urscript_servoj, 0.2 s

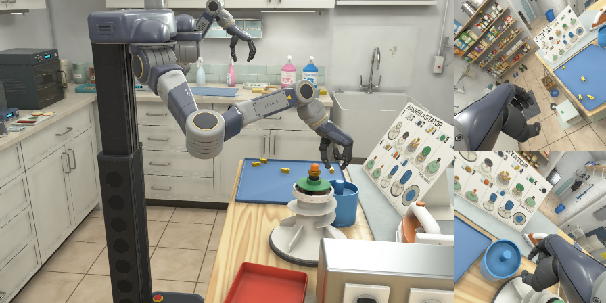R joints 47 65 -77 88 42 -71 39, 595 -219 192, 0 0 -100, 100 -2 0, 13, tips 15 27 123, 16 67 124, 6 43 73, -10 40 65, -21 39 59. L joints 104 74 -35 116 94 -109 5, 281 422 405, 0 0 -100, -100 0 0, 40, tips 15 -19 124, 21 -74 125, 4 -75 125, -12 -75 122, -27 -77 109. Torso joints 745. Base. Camera 406 -1359 635, -10 94 -34, 99 10 0
servoj([0.8144, 1.1404, -1.3500, 1.5310, 0.7322, -1.2330, 0.6795]) # right
rq_move(219) # right
set_thumb([0.015, 0.027, 0.123]) # right
set_index([0.016, 0.067, 0.124]) # right
set_middle([0.006, 0.043, 0.073]) # right
set_ring([-0.010, 0.040, 0.065]) # right
set_little([-0.021, 0.039, 0.059]) # right
servoj([1.8141, 1.2831, -0.6034, 2.0318, 1.6439, -1.9111, 0.0921]) # left
rq_move(149) # left
set_thumb([0.015, -0.019, 0.124]) # left
set_index([0.021, -0.074, 0.125]) # left
set_middle([0.004, -0.075, 0.125]) # left
set_ring([-0.012, -0.075, 0.122]) # left
set_little([-0.027, -0.077, 0.109]) # left
set_torso([0.745])
set_base([0.000, 0.000, 0.0000])

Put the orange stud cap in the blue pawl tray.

servoj([0.8760, 1.1875, -1.3002, 1.6542, 0.6611, -1.4784, 0.9518]) # right
set_thumb([0.015, 0.025, 0.124]) # right
set_index([0.015, 0.069, 0.125]) # right
set_middle([0.006, 0.043, 0.074]) # right
set_ring([-0.010, 0.040, 0.066]) # right
servoj([1.8123, 1.2850, -0.6036, 2.0300, 1.6435, -1.9108, 0.0930]) # left
rq_move(148) # left
set_index([0.021, -0.073, 0.125]) # left
set_little([-0.027, -0.078, 0.109]) # left
set_base([0.000, 0.000, 0.0002])
